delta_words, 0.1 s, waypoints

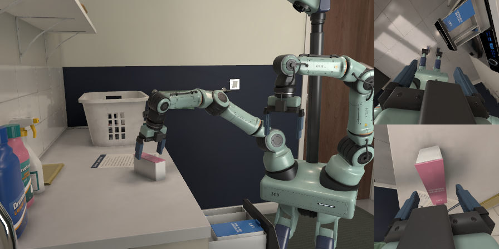R -157 335 1165, -23 94 25, -74 0 -67, 94. L 316 218 981, 0 100 0, -84 0 54, 94. Camera 1332, 0 19 98, 100 1 0

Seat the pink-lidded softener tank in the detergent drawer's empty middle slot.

R left 1 down 14 away 2 cw 1 L right 0
